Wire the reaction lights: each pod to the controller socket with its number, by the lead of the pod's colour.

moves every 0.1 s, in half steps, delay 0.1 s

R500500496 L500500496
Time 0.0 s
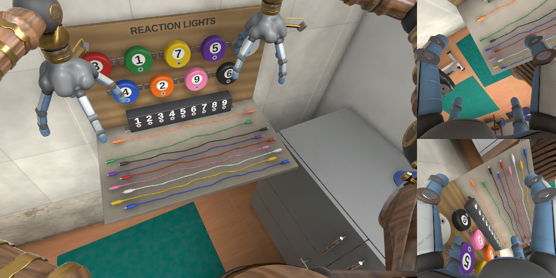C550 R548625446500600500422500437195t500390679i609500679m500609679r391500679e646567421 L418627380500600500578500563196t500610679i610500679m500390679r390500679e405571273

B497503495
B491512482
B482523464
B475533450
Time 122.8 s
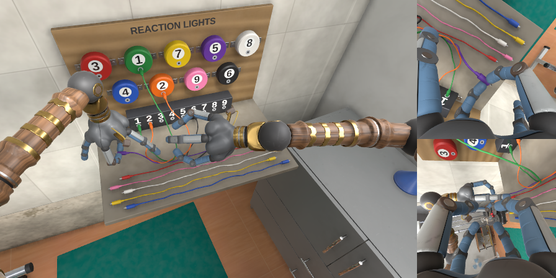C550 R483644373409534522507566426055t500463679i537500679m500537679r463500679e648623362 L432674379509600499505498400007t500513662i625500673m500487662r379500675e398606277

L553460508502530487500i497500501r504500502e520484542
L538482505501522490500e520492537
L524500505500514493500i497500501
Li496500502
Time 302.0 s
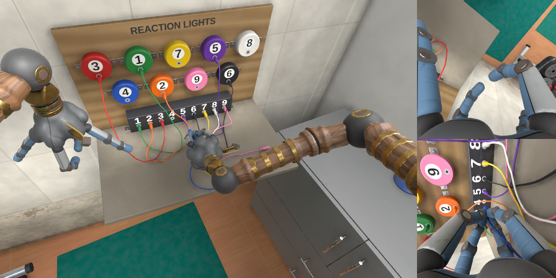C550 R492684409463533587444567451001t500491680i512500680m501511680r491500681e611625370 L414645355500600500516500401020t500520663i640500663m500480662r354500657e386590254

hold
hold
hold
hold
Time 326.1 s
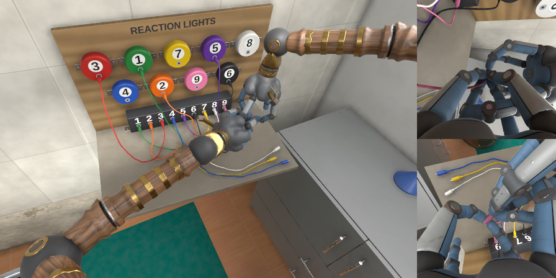C550 R546663417489598484420501561010t500485663i615500677m500515663r385500677e637567374 L541660409557534575459433562002t500510679i511500680m500489680r489500680e422644284

Rt500496500i514500493m500505500r487500493
Ri517500491r483500491
Ri520500487r478500487
Ri514500490r486500491
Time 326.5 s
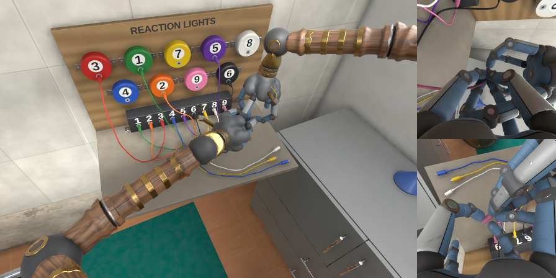C550 R546663417489598485420501561018t500481662i627500672m500519663r375500672e637567374 L541660409557534575459433562002t500510679i511500680m500489679r489500680e422644284

R501498502i513500490r489500492
R507494508i509500493r492500494
R515482517r494500495
R525466530i505500495r497500497
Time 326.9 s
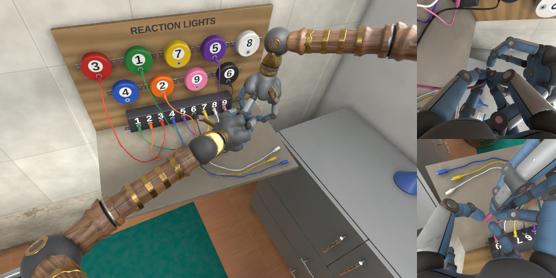C550 R547663418489598485420501561019t500481663i641500661m500520663r357500660e637567374 L541660409557535575459433562002t500510679i511500680m500489679r489500680e422644284

R532448539i503500497e523486491
R536434541500502500500i501500499e523474488
R545436529503506498500r497500497 L495500499500498500500
R558452507505514492500r497500498 L488502500498492501500
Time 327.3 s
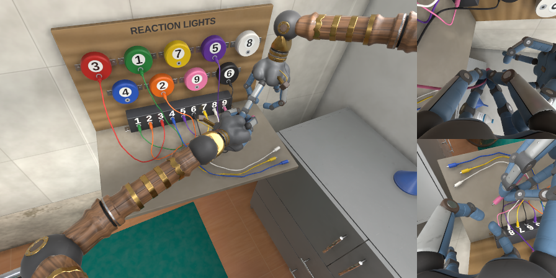C550 R554652426489598485421500561019t500481663i646500657m500520663r359500662e639562372 L541660409557534575459433562002t500510679i511500680m500489679r489500680e422644284

R571472486507522491500r494500495 L478504502495482503500
R579488469508528490500r495500496e578460458 L468504505494474506500
R587498462510532489500r497500497 L463506508494468506500
R586500461512532488500 L459508510496464505500
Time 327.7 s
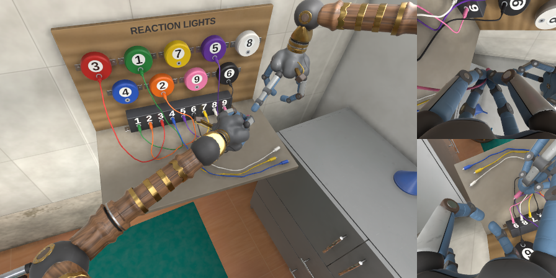C550 R567645426492599490429501571019t500481663i646500657m500520663r356500660e651552366 L538661410549537579454434560002t500510679i511500680m500489679r489500680e426650282

R575502465510528489500 L458508511499462503500
R555500472507522491500r499500499e559504467 L458508511501462502500
R534500482502514496500e549526480 L457510509504462502500
R514502492501506497500e531522489 L458510511507462503500
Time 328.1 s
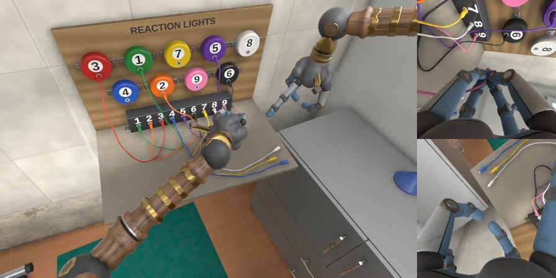C550 R586645418499600500448499586019t500481663i646500657m499520663r355500658e664545357 L527662414524540588440434546002t500510679i511500680m500489679r489500680e436661279

L458510511510462501500
L457512509513464499500
L457510509516464500500
L459510510519466500500
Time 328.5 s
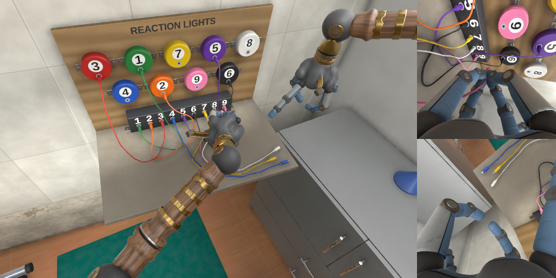C550 R588646417500600500451500587019t500481663i646500657m500520663r354500658e666547356 L517664417499535594431432525002t500510679i511500680m500489679r489500680e448670276

L461510516521470499500
L464510529523474503500
L464508549525478504500
L466508569527482507500
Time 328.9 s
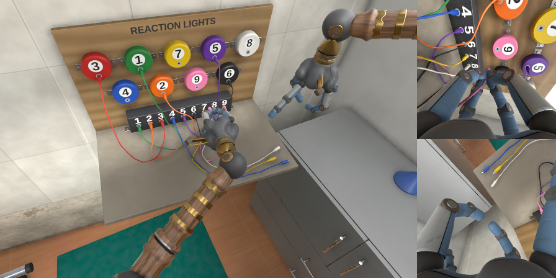C550 R588646417500600500451500587019t500481663i646500657m500520663r354500658e666547356 L509665421480524595428431502002t500510679i511500680m500489679r489500680e457675275

L469504577526488508500
L473502572522492506500
L476500558514496503500
L484500540507498503500
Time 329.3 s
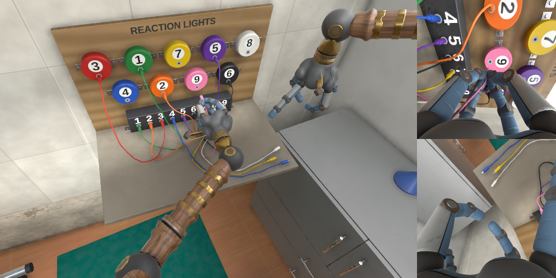C550 R588646417500600500451500587019t500481663i646500657m500520663r354500658e666547356 L501666438467503594433429479002t500510679i511500680m500489679r489500680e462671285

L490498522503500501500
L496498509
L497500502
hold
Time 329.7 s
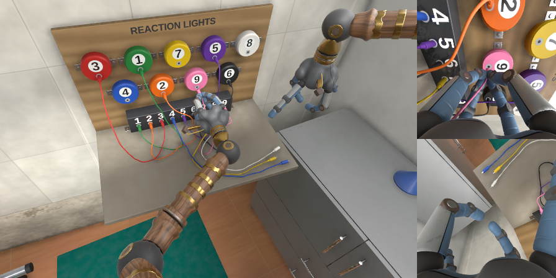C550 R588646417500600500451500587019t500481663i646500657m500520663r354500658e666547356 L499666445467500594433429476002t500510679i511500680m500489679r489500680e463667290

hold
L498500497
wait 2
L497500499
L496500500
L495500503
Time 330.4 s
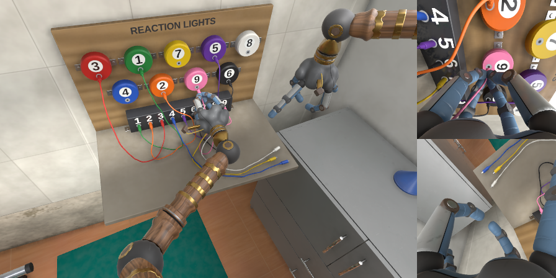C550 R588646417500600500451500587019t500481663i646500657m500520663r354500658e666547356 L499666445467500594433429476002t500510679i511500680m500489679r489500680e463667290

L494500506
L495500508
L496498505
L495494503
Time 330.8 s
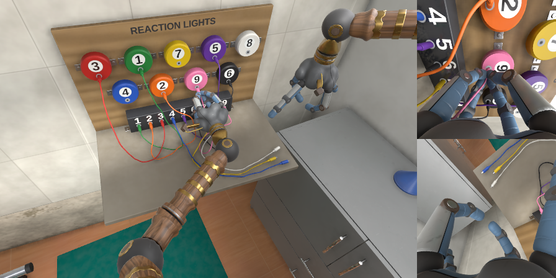C550 R588646417500600500451500587019t500481663i646500657m500520663r354500658e666547356 L498666447467500594433429476002t500510679i511500680m500489679r489500680e463666291

L495492503
L493492504
L492494507
L491496512
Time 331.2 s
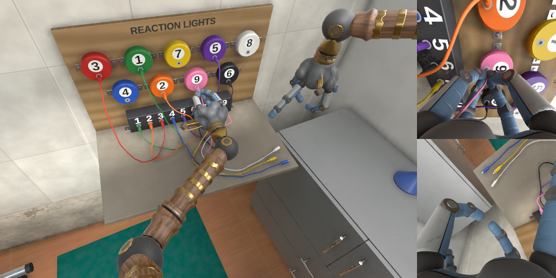C550 R588645417500600500451500587019t500481663i646500657m500520663r354500658e666547356 L498664448467500594433429477002t500510679i510500680m500489679r489500680e462666292

L490498515
L488500514500498500500
L487500513
hold
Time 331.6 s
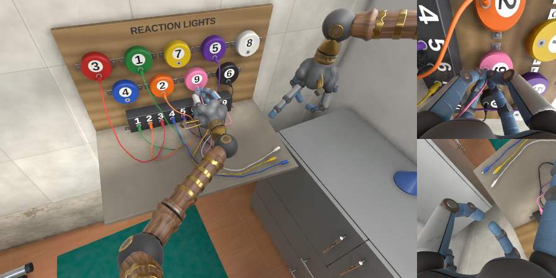C550 R588645417500600500451500587019t500481663i646500657m500520663r354500658e666547356 L497664449467500594433429477002t500510679i510501680m500489679r489500680e463664293

hold
R493514497 L491500505t500491495i486499492r515500492
R490534494500498500500 L492500502t500496496i492499494m500507494r508500494
R486562492500494500500 L496500500t500506499i504499498m500496498r496500498
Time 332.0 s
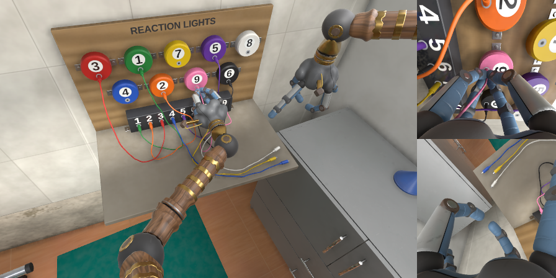C550 R588646417500600500451500587019t500481663i646500657m500520663r354500658e665547357 L497664449466500594433429477002t500510679i510501680m500489679r489500680e463664294

R482586490500492500500e505552513 L498500497t500513501i512500500m500488500r488500499
R478600487500490500500e500558516 Lt500513501i514500500m500487501r487500500
R477602486500490500500e500566516 L499500491t500502501i505500501m500495502r495500501
R479602484503490501500e498570515 L502500485t500502500i505500501m500496501r496500501
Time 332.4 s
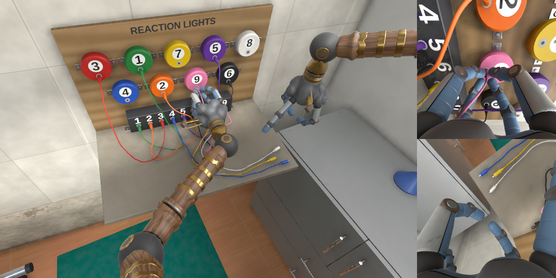C550 R585661416500600500447500585019t500481663i646500657m499520663r354500658e663557361 L497664450466500594433429476017t500519679i517500678m500483678r483500678e463664294

R479600484503492501500e498572513 L506500478t500507499i508500500m500493500r493500500e509496507
R481590488500492500500e497568511 L510500466t500514500i513500500m500487500r487500500
R486576492500494500500e500560507 L515500451500502500500t500514500i514500500m500486500r486500500
R491550493e505540501 L520502432500506500500e504528463
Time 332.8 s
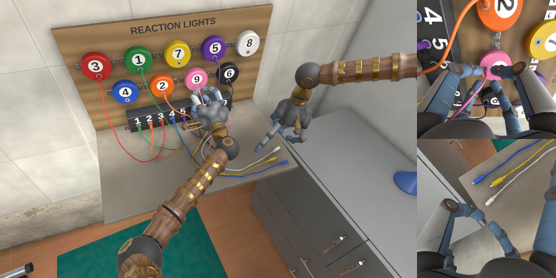C550 R580686413500600499440500580019t500481663i646500657m500520663r354500658e659570366 L499664445466500594433429476037t500529679i528500678m500473679r473500678e462666291

R497524495 L526500419502508499500e501538451
R498508497 L528502411500510500500e501542443
L527496412500514500500e500534437
L523492421497520499500e489526439
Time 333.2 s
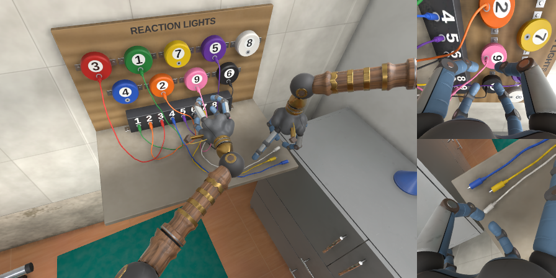C550 R579693413500600500439500579019t500481663i646500657m500520663r354500658e658575367 L504664431471501596432429480055t500537679i537500679m500463679r463500679e461675277

L521486434496526500500e475512450
L519478442496532500500e456498461
L518474448497536499500e437484472
L516474449502538499500e426472481
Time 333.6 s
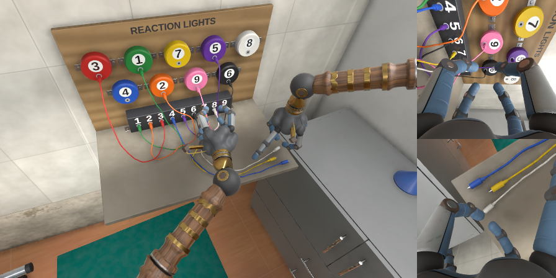C550 R579693413500600500439500579019t500481663i646500657m500520663r354500658e658575367 L511660414490504599430429496055t500537679i537500679m500463679r463500679e454679261

L517476450503538501500
L518476452498534504500
L516476453491530505500
L516478456484530507500e409416543
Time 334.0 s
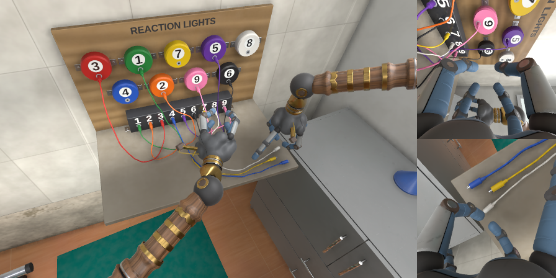C550 R579693413500600500439500579019t500481663i646500657m500520663r354500658e658575367 L516654404516503599431429514055t500537679i537500679m500463679r463500679e436672255

L515478459477528509500e416406555
L514476461477528509500e424400559
L516476460478530511500e431394560
L516476460480532510500e439390557
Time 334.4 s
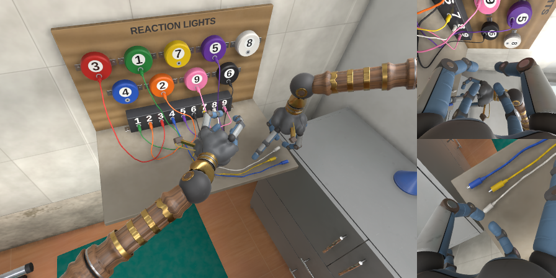C550 R579693413500600500439500579019t500481663i646500657m500520663r354500658e658575367 L520650395535518592440429537055t500537679i537500679m500463679r463500679e416654260

L514478461481532507500e447388555
L511482468484528505500e457394553
L508484474489522502500e469404549
L505490485494514501500e489438544
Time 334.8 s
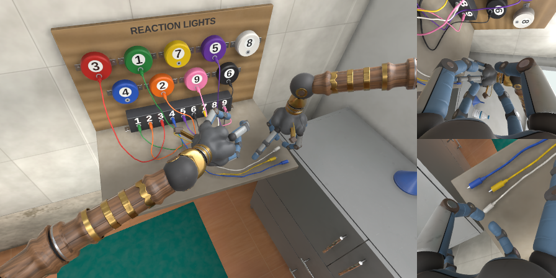C550 R579693413500600500439500579019t500481663i646500657m500520663r354500658e658575367 L524646386552532579454432557055t500537679i537500679m500463679r463500679e403632265

Le503470536
L498500497
hold
hold
